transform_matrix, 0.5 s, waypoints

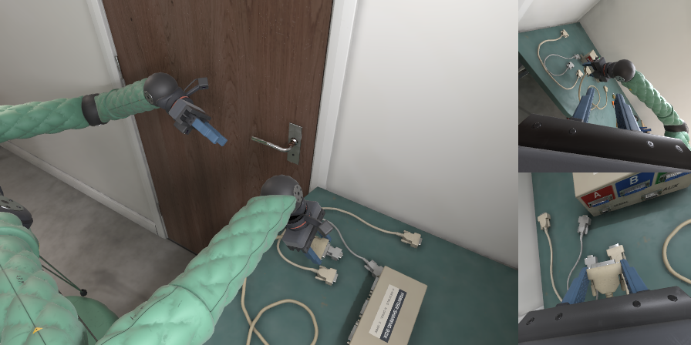R 532 -804 92, 26 -42 -87, -97 -15 -22, 54. L 541 -490 273, -8 -96 -26, -69 -13 71, 36. Camera 10 -1006 883, 57 42 -70, 59 -81 0
right matrix: 0.040 -0.965 0.258 0.532 -0.897 -0.148 -0.417 -0.804 0.441 -0.215 -0.871 0.092; gripper: 0.054
left matrix: 0.716 -0.693 -0.084 0.541 -0.241 -0.133 -0.961 -0.490 0.655 0.709 -0.263 0.273; gripper: 0.036

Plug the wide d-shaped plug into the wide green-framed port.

right matrix: 0.008 -0.834 0.552 0.525 -0.912 -0.232 -0.337 -0.710 0.409 -0.501 -0.762 0.132; gripper: 0.044
left matrix: 0.709 -0.699 -0.093 0.542 -0.244 -0.120 -0.962 -0.526 0.661 0.705 -0.256 0.243
